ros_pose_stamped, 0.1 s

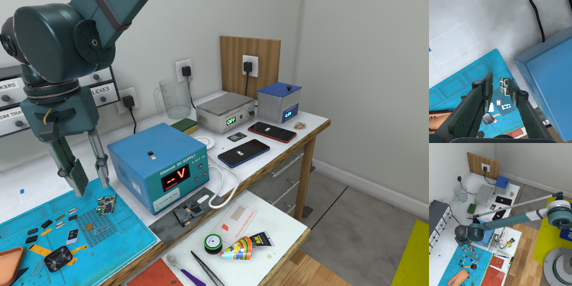R 989 -469 65, 0 0 -100, -97 -24 0, 40. Camera 664 -40 412, 6 -85 -52, -100 -3 -6
pose: {position: {x: 0.9889, y: -0.4692, z: 0.0647}, orientation: {x: 0.786, y: -0.618, z: 0.000, w: 0.000}}
gripper: {position: 0.0400}

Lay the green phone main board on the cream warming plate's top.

pose: {position: {x: 0.9877, y: -0.4713, z: 0.0461}, orientation: {x: 0.786, y: -0.618, z: 0.000, w: 0.000}}
gripper: {position: 0.0210}
